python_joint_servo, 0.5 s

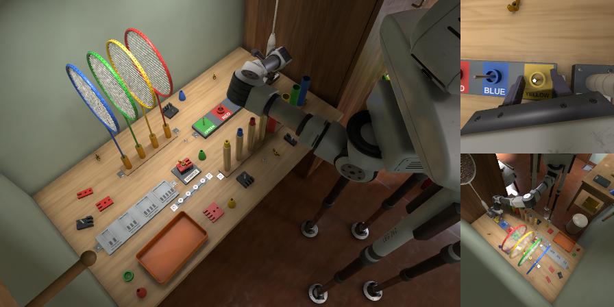R joints 32 95 116 93 118 70 73, 476 -564 37, 43 -24 -87, -49 -87 0, 52. Torso joints 611. Base. Camera 574 429 1092, 0 -52 -85, -100 0 0
arm.servo_j([0.560, 1.653, 2.018, 1.622, 2.059, 1.215, 1.283])
arm.gripper.move(0.052)
torso.move(0.611)
base.move(0.000, 0.000, 0.000)

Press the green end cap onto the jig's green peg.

arm.servo_j([0.458, 1.734, 1.936, 1.734, 1.917, 1.252, 1.340])
